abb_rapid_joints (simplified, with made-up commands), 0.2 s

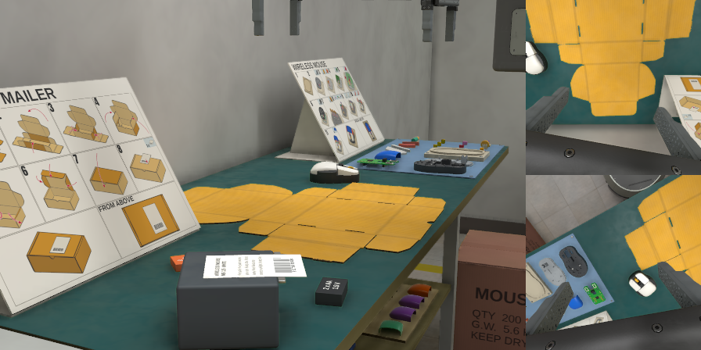R joints 124 42 -106 121 -84 25 167, 446 -280 375, 0 0 -100, 0 100 0, 110. L joints 122 3 -127 66 -72 43 150, 620 129 392, 0 0 -100, 0 100 0, 110. Torso joints 902. Base. Camera -293 1259 379, 63 -75 -20, -76 -64 -1
T_ROB_R: MoveAbsJ [123.7,41.7,-105.5,121.2,-83.7,25.1,167.4], v10, fine, tool0;
T_ROB_R: g_MoveTo 110.0;
T_ROB_L: MoveAbsJ [122.3,3.0,-126.9,66.5,-71.5,43.1,149.9], v10, fine, tool0;
T_ROB_L: g_MoveTo 110.0;
Set_torso [901.6];
Set_base [0.0,0.0,0.0];

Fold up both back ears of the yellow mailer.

T_ROB_R: MoveAbsJ [123.7,41.9,-105.5,121.4,-83.7,25.0,167.5], v300, fine, tool0;
T_ROB_L: MoveAbsJ [122.4,3.0,-126.8,66.7,-71.6,43.0,150.0], v400, fine, tool0;
Set_base [0.0,0.0,6.1];
